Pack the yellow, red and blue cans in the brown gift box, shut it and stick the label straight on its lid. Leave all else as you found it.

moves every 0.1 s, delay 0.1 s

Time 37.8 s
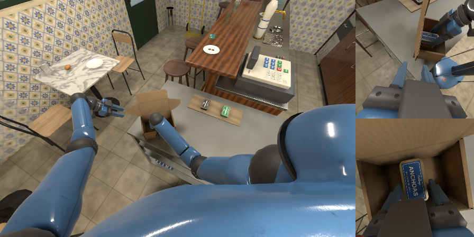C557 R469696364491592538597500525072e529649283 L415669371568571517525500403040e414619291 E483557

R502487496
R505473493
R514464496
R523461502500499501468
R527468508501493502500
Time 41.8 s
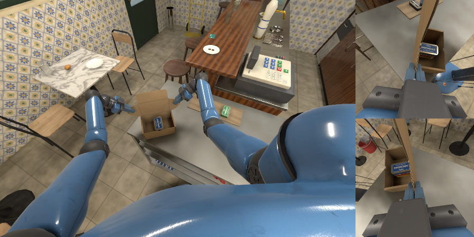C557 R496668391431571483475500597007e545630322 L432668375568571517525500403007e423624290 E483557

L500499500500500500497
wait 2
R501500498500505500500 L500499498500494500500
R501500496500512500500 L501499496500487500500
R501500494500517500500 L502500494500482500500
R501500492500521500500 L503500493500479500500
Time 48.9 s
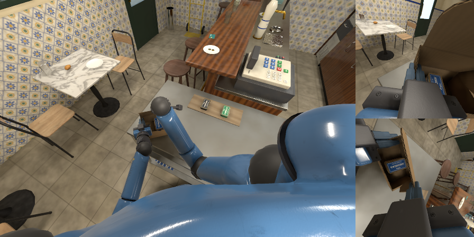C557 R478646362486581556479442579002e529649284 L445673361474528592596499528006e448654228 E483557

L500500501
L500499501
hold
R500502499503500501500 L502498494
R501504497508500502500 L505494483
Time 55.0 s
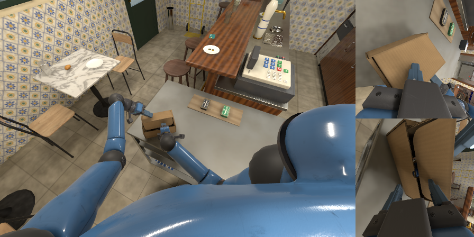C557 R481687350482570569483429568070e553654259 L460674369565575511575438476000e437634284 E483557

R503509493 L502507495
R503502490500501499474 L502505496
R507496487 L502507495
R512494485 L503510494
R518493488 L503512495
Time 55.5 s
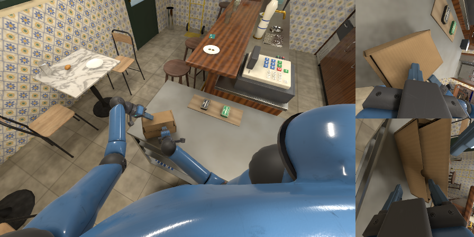C557 R482690345483570569483429568070e556654257 L461677366565575511575438476000e438636281 E483557

R522493494 L503513495
R523494498 L503512496
R523494499 L502511497
R521494500 L501510498
R517496500 L501508499
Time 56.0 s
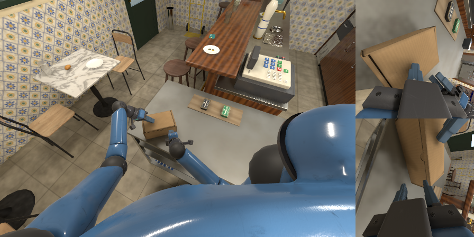C557 R494686342483571569483429568044e564653249 L462683364565575511575438476000e439637279 E483557

R510497500 L501505499
hold
hold
R512505507497502499500 L498490501
R526509514495503497500 L494480504
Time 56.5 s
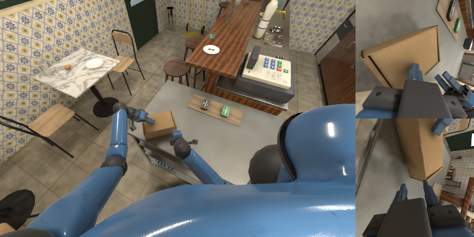C557 R498685342483571569483429568044e566652246 L462685364565575511575438476000e439638279 E483557

R537512519494504496500 L482477512
R544513520492505496500 L472481518500499500500
R549513519492505497500 L471486519500498500500
R550513517492504499500 L477491515
R551511514493504500500 L487495508
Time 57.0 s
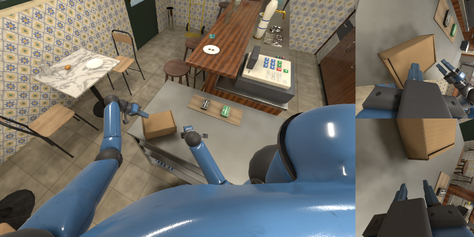C557 R519692352492580560485440578044e559652245 L452675370565575512575438477000e433631286 E483557

R553509511494504500500
R554507508496503501500
R553505506497503502500
R553504503498503503500
R553502501500502503500
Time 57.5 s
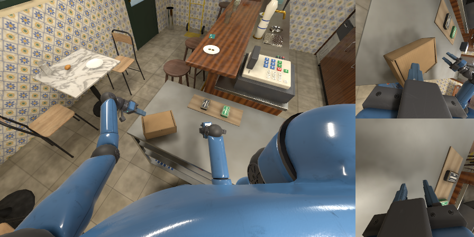C557 R548697358493585552491448585044e551653248 L448674372565575512575438477000e431629289 E483557

R553500498501502503500
R553499495502502503500
R553497492504502502500
R553495489505503501500
R552494487506503500500
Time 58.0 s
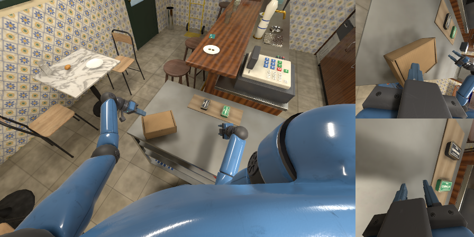C557 R578697356490583555497445583044e547654253 L448674372565575512575438477000e432629288 E483557

R550493484507503500500
R549491481508503499500
R549490479509503498500
R548491477509503497500
R548491477508504496500
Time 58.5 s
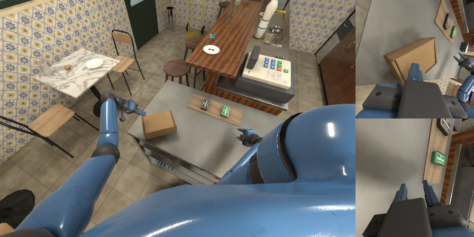C557 R606692347493574567501433574044e548654258 L448674372565575512575438477000e432629288 E483557

R550492480508505495500
R552495484508506495500
R554499489507507497500
R555501493506508498500
R555502497505509498500
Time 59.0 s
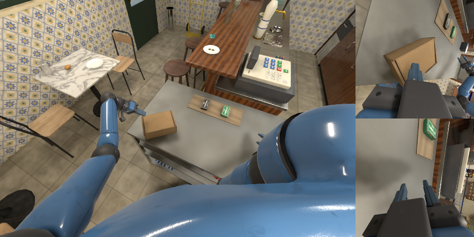C557 R635689338505562578503422562044e557654263 L449674372565575512575438477000e432629288 E483557

R555503499504510498500
R556502498504510499500
R555501497504510500500
R555500495503511500500
R555499492503511499500
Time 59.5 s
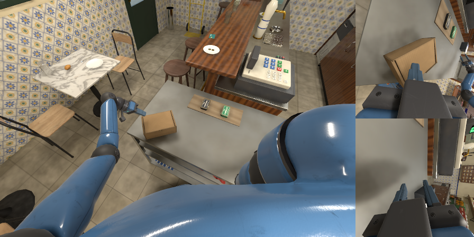C557 R666690336520555581512416554044e577650268 L448674372565575512575438477000e432629288 E483557

R555497489503511499500
R553495487502511500500
R544495487501510500500
R533496489501508500500
R518497494
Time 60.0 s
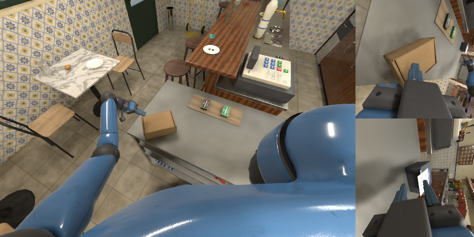C557 R694689331536551578521414546044e597641270 L448674372565575512575438477000e431629288 E483557

hold
hold
hold
hold
hold
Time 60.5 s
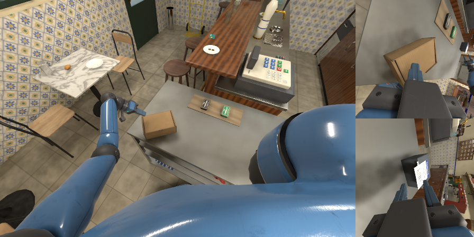C557 R699688329539550577523413545044e600639270 L449674372565575512575438477000e432629288 E483557

hold
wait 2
R504500509
R509500518
R511500521 L501500500
R510501518500500500460
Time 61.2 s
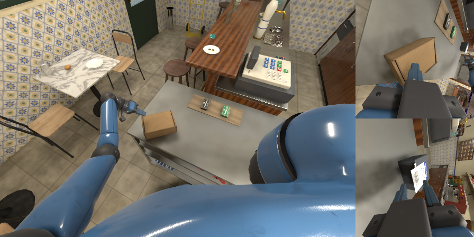C557 R702688334539550577523413545044e603637272 L449674372565575512575438477000e432629288 E483557

R507500514500500500460
R504500509500500500460
R502500504500500500460
hold
R502498503
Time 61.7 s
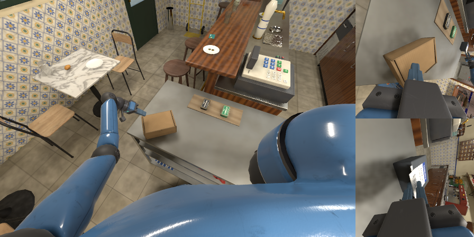C557 R705688340539550578522413545005e609632276 L449674373565575512575438477000e432629289 E483557

hold
hold
hold
hold
R500498502
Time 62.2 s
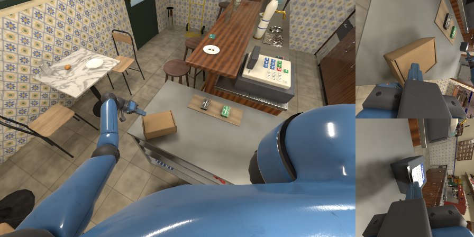C557 R705687340539549578523413544000e609632276 L449674372565575512575438477000e432629289 E483557

R501491503
R502483505
R502478504
R501476502
R500476501
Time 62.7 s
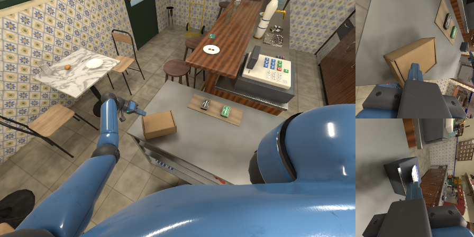C557 R705679342539550577523413545000e607633276 L449674372565575512575438477000e432629288 E483557

R500477500
R497477502
R481479511501497501500
R461482520501494503500
R452483522501493504500
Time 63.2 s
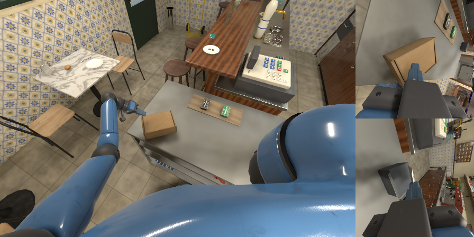C557 R699667345536550579523414545000e603636276 L449674372565575512575438477000e431629288 E483557

R450483519501493505500
R448483515500493505500
R448484511499494504500
R449485507499495504500
R448485506499495504500
